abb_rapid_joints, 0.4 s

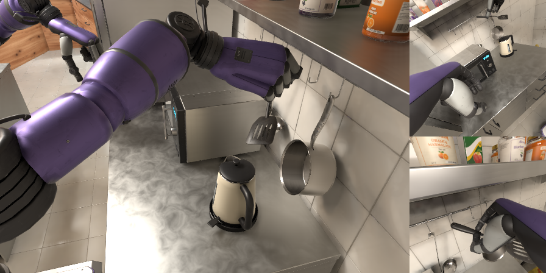R joints 108 13 -91 65 -135 66 -62, 1126 -71 484, 60 40 -69, 68 -70 20, 0, tips 28 62 196, 31 98 198, 12 79 110, -17 75 98, -39 73 89. L joints 133 91 -100 135 96 -74 39, 518 451 351, 0 -18 -98, -98 21 -4, 46, tips 26 -46 218, 41 -118 220, 11 -118 220, -17 -71 116, -37 -68 104. Torso joints 504. Camera 728 -747 829, 20 78 -59, 97 -25 0
T_ROB_R: MoveAbsJ [107.8,13.5,-91.5,64.7,-134.6,66.4,-62.0], vmax, fine, tool0;
T_ROB_R: g_MoveTo 0.0;
T_ROB_R: Set_thumb [28.5,62.4,195.9];
T_ROB_R: Set_index [31.1,98.3,197.9];
T_ROB_R: Set_middle [11.6,78.8,110.0];
T_ROB_R: Set_ring [-17.3,75.3,97.9];
T_ROB_R: Set_little [-38.6,73.0,89.0];
T_ROB_L: MoveAbsJ [133.1,91.4,-100.0,135.4,96.3,-74.4,38.7], vmax, fine, tool0;
T_ROB_L: g_MoveTo 45.8;
T_ROB_L: Set_thumb [26.5,-46.0,218.0];
T_ROB_L: Set_index [41.1,-117.9,219.8];
T_ROB_L: Set_middle [11.1,-118.0,219.6];
T_ROB_L: Set_ring [-17.2,-70.5,115.6];
T_ROB_L: Set_little [-37.2,-68.2,104.3];
Set_torso [504.2];

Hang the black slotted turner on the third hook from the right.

T_ROB_R: MoveAbsJ [107.5,10.6,-91.7,58.4,-133.8,64.8,-65.0], vmax, fine, tool0;
T_ROB_R: Set_thumb [33.2,80.3,187.8];
T_ROB_R: Set_index [33.2,85.2,191.8];
T_ROB_R: Set_middle [11.6,78.9,110.0];
T_ROB_R: Set_ring [-17.6,75.8,97.3];
T_ROB_R: Set_little [-37.8,72.7,89.3];
T_ROB_L: MoveAbsJ [133.1,91.4,-100.1,135.3,96.3,-74.4,38.6], vmax, fine, tool0;
T_ROB_L: g_MoveTo 45.5;
T_ROB_L: Set_thumb [26.6,-46.1,218.1];
T_ROB_L: Set_ring [-17.3,-70.9,115.0];
T_ROB_L: Set_little [-36.8,-68.1,104.5];
